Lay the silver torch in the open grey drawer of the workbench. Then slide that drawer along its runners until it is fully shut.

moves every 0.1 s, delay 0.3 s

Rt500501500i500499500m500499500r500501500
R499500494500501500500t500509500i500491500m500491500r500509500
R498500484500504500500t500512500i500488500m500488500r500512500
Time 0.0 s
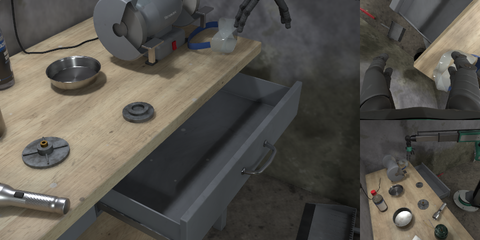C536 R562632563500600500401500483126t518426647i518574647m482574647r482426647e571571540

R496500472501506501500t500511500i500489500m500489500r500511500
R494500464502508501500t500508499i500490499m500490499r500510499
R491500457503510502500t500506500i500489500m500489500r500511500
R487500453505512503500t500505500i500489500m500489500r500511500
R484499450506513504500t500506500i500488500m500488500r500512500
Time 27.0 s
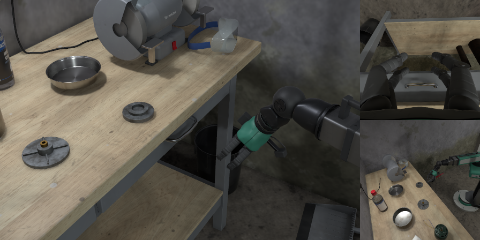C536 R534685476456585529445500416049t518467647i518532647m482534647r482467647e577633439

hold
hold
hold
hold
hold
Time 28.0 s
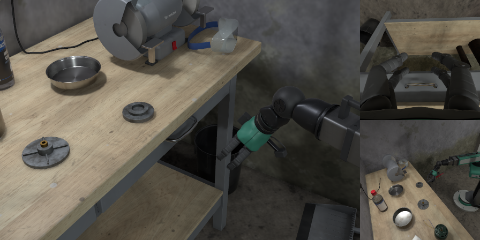C536 R534685476456585529445500416049t518467647i518532647m482534647r482467647e577633439

done
